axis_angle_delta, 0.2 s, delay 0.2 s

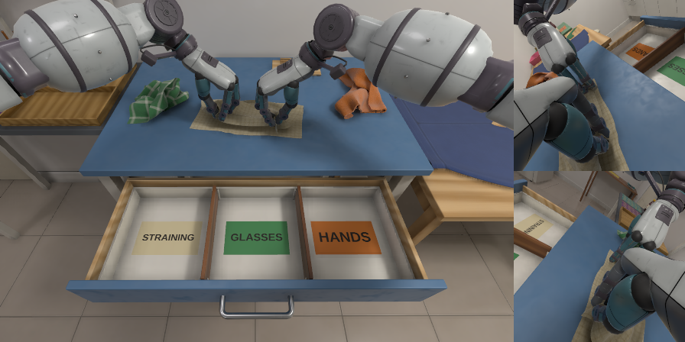R 773 -51 169, 1 0 -100, 11 99 0, 0, tips 21 51 151, 29 67 154, 6 66 152. L 800 99 169, 0 0 -100, 10 99 0, 0, tips 21 -45 153, 31 -62 155, 6 -62 153. Base. Head 0 50. Camera 230 0 599, 64 0 -77, 0 -100 0

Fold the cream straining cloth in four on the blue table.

right position: 0.0 0.0 0.0; thumb: 0.3 1.0 -0.4; index: 0.0 -0.8 -0.3; middle: 0.0 -0.2 -0.1
left position: 0.1 0.0 0.7; rotation: -0.67 0.07 -0.74 0.6; thumb: 0.2 -1.8 -0.6; index: -0.2 1.2 -0.5; middle: 0.0 0.4 -0.2
base: 0.0 0.0 0.0
head: 0.0 -0.1
